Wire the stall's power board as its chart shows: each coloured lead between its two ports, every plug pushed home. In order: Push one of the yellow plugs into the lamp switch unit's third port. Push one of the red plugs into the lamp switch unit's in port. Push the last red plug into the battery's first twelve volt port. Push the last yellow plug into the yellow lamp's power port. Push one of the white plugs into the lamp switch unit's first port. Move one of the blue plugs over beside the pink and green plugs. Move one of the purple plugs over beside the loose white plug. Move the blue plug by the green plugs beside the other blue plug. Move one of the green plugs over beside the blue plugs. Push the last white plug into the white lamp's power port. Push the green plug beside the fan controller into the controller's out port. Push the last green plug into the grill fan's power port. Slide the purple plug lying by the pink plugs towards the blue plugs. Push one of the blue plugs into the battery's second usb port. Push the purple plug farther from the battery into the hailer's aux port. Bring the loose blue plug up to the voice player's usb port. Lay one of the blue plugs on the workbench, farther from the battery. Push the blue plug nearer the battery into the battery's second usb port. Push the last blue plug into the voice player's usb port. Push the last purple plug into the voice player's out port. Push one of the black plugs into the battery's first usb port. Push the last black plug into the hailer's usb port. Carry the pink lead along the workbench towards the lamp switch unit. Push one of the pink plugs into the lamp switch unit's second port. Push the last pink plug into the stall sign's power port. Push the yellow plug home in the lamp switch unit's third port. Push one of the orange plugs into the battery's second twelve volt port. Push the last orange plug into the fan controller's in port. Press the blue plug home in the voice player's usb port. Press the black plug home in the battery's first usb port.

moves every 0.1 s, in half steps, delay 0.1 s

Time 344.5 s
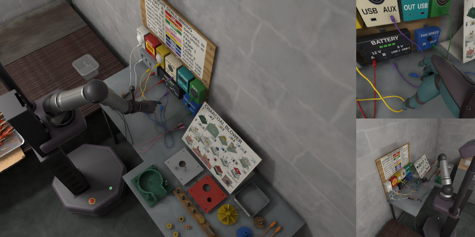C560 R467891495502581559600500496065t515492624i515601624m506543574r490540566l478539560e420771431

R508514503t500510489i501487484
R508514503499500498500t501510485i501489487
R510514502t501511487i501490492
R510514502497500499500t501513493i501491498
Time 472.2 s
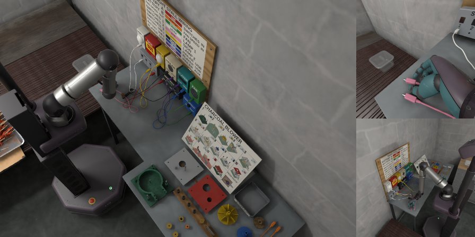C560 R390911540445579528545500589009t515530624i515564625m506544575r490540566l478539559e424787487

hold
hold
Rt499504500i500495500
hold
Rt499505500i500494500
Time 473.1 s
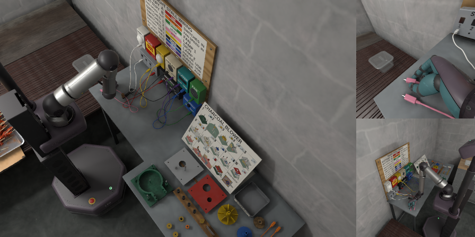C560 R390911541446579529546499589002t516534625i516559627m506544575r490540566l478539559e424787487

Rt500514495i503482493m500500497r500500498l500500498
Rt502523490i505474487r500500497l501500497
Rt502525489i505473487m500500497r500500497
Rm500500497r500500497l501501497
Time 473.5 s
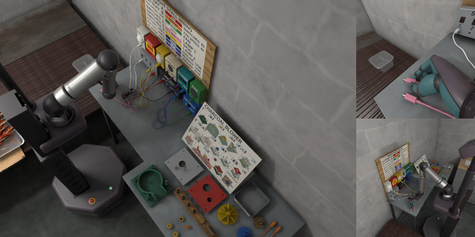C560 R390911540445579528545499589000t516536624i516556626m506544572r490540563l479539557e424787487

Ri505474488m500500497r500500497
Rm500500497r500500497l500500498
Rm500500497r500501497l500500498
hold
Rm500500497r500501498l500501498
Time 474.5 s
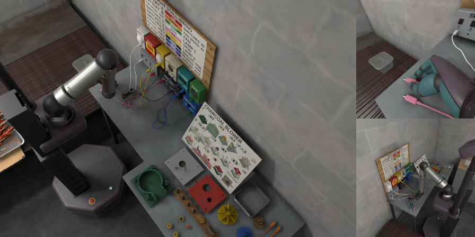C560 R390908541446579529547499588000t516536624i516557626m506544564r490542556l478541551e423786486

R513474516503542503500t500511497i502487495
R516482517503548503500r500501499
R516486517503550501500t501512496
R516486517503552501500t502514495i502486495r500501500
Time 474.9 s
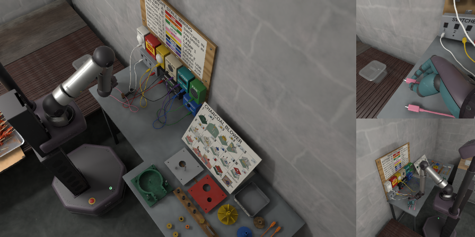C560 R392904544452577542565500576001t515534624i516556626m506545563r490543556l478542551e420781487

R514486518503552501500
R514486518503552501500t502516494i503484494
R514486518503552501500t502518493i503481492
R514488518503552501500t502520492i504478491
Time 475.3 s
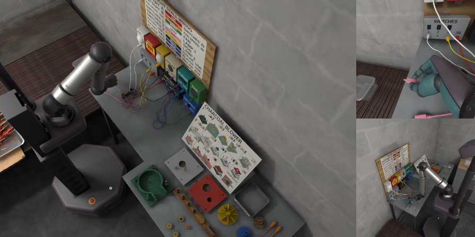C560 R395902548465576554584499555000t516535624i516557626m506545563r490543556l478542551e416781493

R514486518503552503500t502518494i504480492
R515486520503552503500t502520493i504478491
R519488520503552501500t503522491i502476489
R523490519503552501500t504520492i499478490
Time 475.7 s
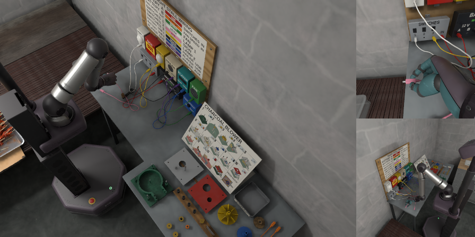C560 R398900551480575563596500530000t514536624i520556626m506545563r490543556l478542551e411781499

R529494518502552499500t505513496i500486494
R535496516500552500500t505511496i500487495
R537498517500552500500
R540498518500552500500t503512496i502487496
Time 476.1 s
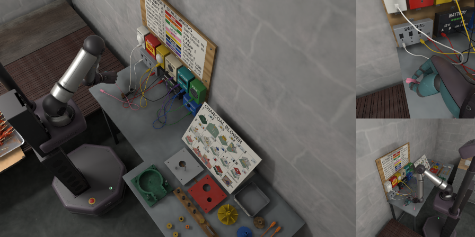C560 R404899555499574567600500502001t517535624i516557626m506545563r490543556l478542551e406781504

R540500518500552500500
R542498517500552500500t501513496i502486495
R542498517500552500500t500512496i502487495
R541498520500552500500
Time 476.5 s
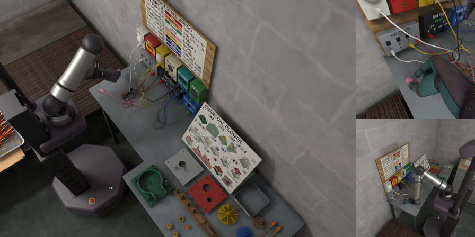C560 R411899558517574565597500474001t517535624i516557626m506545563r490543556l478542551e404783507

R543498519500552500500
R543500519500552500500
R548498521500552500500
R555500523500550500500
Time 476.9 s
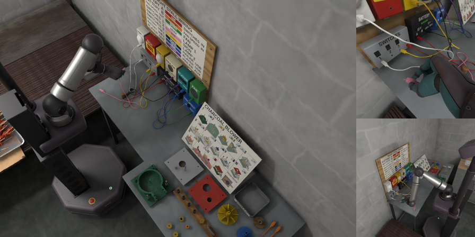C560 R419899561535574557585500448001t517535624i516557626m506545563r490543556l478542551e403786510

R576502527500548500500
R596504532500544500500
R610506536500536500500
R611508538500528500500
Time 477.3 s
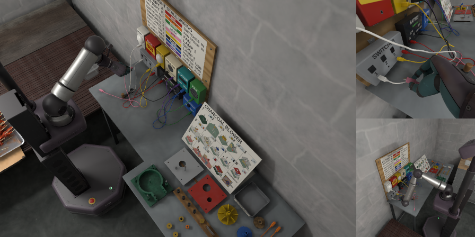C560 R431899566548574546569500428001t517535624i516557626m506545563r490543556l478542551e404791513

R595510536
R574508532t499511497i502486495
R546506522
hold
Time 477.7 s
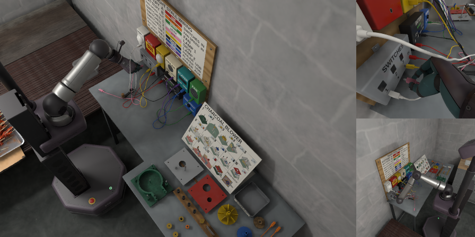C560 R446901571552575541562500422001t516535624i516557626m506545563r490543556l478542551e407798513

hold
hold
hold
hold
hold
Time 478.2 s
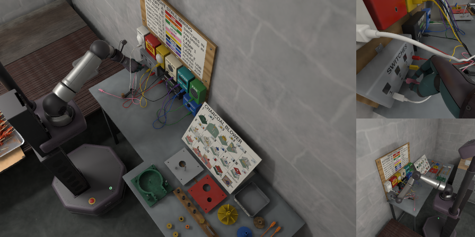C560 R448901573552574541562500422001t515534624i516556626m506545563r490543556l478542551e408799514

R499496498
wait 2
R502496499498504505500
R504494500495506509500t502512496
R507494501492508512500
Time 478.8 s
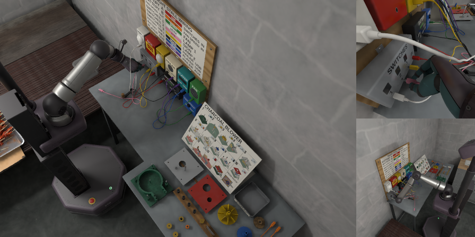C560 R448901573552575541562500421001t515534624i516556626m506545563r490543556l478542551e408799514

R505496502491508515500
R505496502
R505496502496504506500
R505496502
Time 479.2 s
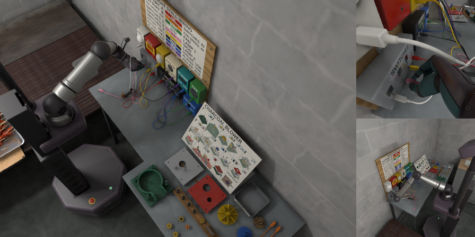C560 R449901573548580535558500419001t516534624i516556626m506545563r490543556l478542551e409800513

R505498502500502500500
R506498504500504500500
R504498505500506500500
R505498507500506500500t502514496
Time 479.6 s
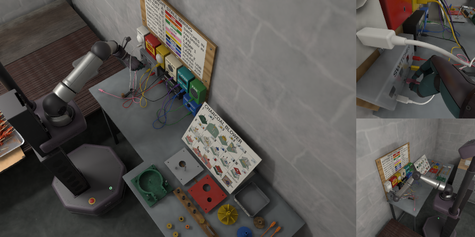C560 R450901574549580534557500418001t515534624i516556626m506545563r490543556l478542551e409801513

R506500508502506499500t503516495i503483494
R506500508t503518493i503481492
R508498508t503520492i504478490
Rt504522492i505475489
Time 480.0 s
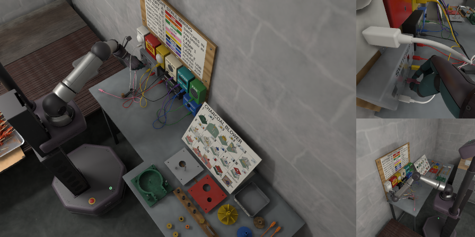C560 R450901575550581533555500416000t515536624i516557626m506545563r490543556l478542551e409803514

R506498504t504524490i505473487
hold
Rt505523490
hold
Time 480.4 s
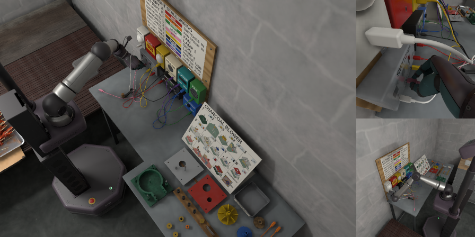C560 R450901575550580532554500416000t515537624i516557626m506545563r490543556l478542551e409803514

hold
R506500504t505528487i506467482
R507502506500502500500t506530486i507466481
R508502510i507465481
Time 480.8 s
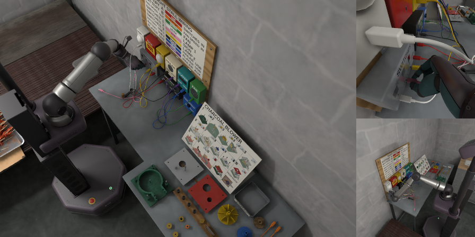C560 R450901575550581532554500416000t515537623i516557626m506545563r490543556l478542551e409803515

R510500509502504499500i507466482
R511500511
R511500511502502499500
R514500512502502499500
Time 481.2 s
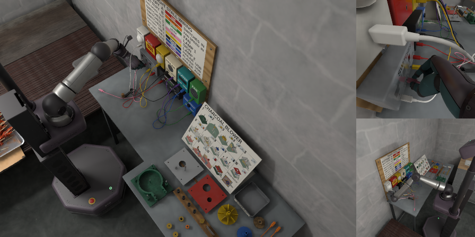C560 R450901576550581531552500415000t514537623i516557626m506545563r490543556l478542551e408805515

R514498512
hold
hold
hold
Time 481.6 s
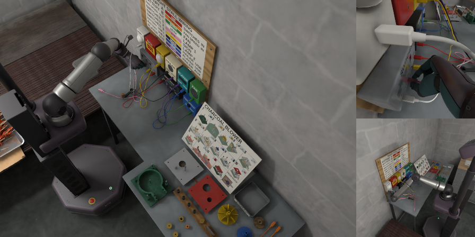C560 R451901576551581530551500414000t514538623i516558626m506545563r490543556l478542551e408806516

R504498500t506522491i505473487
R500496496t502508498i501490497
R500496494503490497500t500499500i500501500
R496494491504482494500t500497500i500503500
R485482485504482494500t500495500i499504500
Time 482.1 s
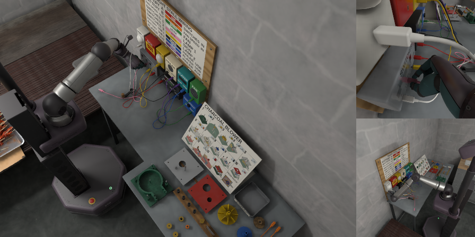C560 R451901576551580531552500415001t514537624i515559627m506545563r490543556l478542551e408805515

R467470473503486497500t501492500i499506498m500499505r500498504l500498504
R434468462502488499500t501495501i499504499m500499504r500499503l500499503
R405476453500484500500m500499507r500498506l501498505
R381486448500480500500i500499500m500500504r500499504l501500503
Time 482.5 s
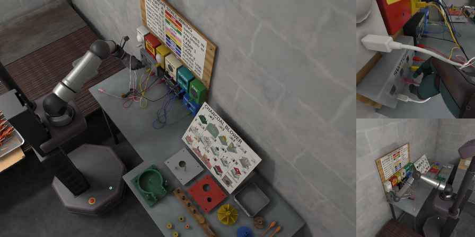C560 R447898573550579537559500420010t514529624i515565625m506544566r490542559l478540554e408798513

R373490445500474500500m500501504r500500504l500500503
R386494445500466500500m500500502r500500502l500500502
R407498448500458500500m500500502r500500502
R429500454500452500500m500500502r500500502l500500501
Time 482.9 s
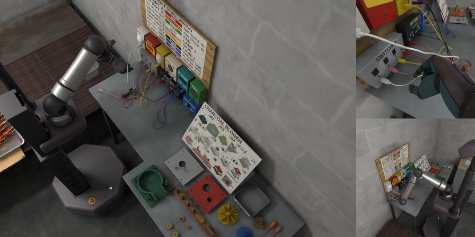C560 R428896566544578543569500428010t514529624i515565625m507544571r490541564l478540557e404788511

R444500458500450500500m500500502r500500502l501500501
R454500463500450500500r500499501e501472476
R457500464500450500500m500500501e505476476
R459502465500450500500l500499501
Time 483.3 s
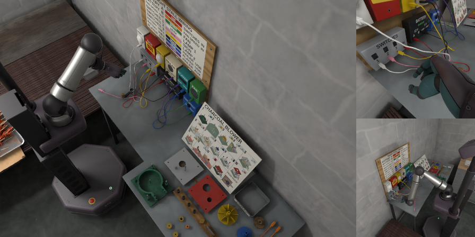C560 R418896560532578553586500449010t514529624i515564625m507544573r490541566l479540559e402782508

R459502463500448500500
R459502465500448500500
R459500465500448500500
R459500465500448500500
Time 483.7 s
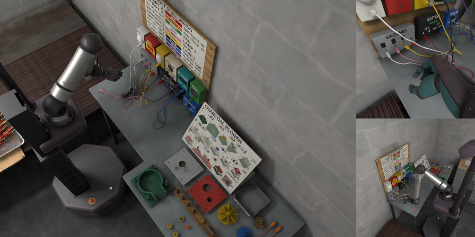C560 R411897555516578560597500474010t514529624i515564625m507544574r490540566l479539560e403779505

R459500465500448500500
R461502464500450500500
R462504466500450500500
R466506466500450500500
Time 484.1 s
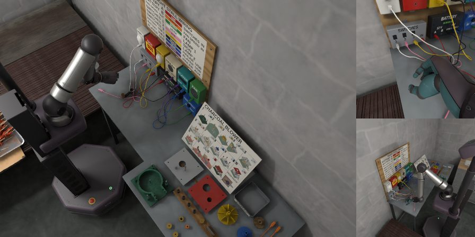C560 R404897550499578562600499502010t514529624i515564625m507544574r490540566l479539560e405777501

R471508467500448500500
R475510465500448500500
R475512465500448500500
R475510467500448500500
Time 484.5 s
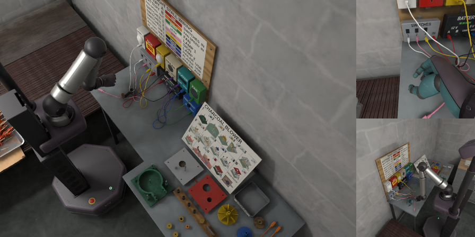C560 R398898545482579559596499529010t514529624i515564625m507544574r490540566l479539560e410778496

R475510467501448502500
R475510467501448502500
R476512464500448500500
R475512467500448500500
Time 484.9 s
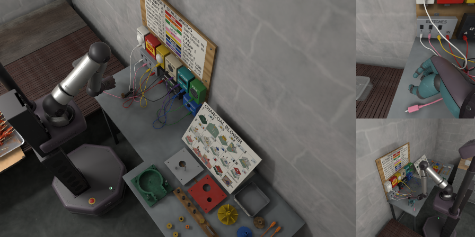C560 R394900540467579552584500554010t514529624i515564625m507544574r490540566l479539560e416779490

R475512467500448500500
R476512469500450500500
R479510470500452500500
R482508473500458500500
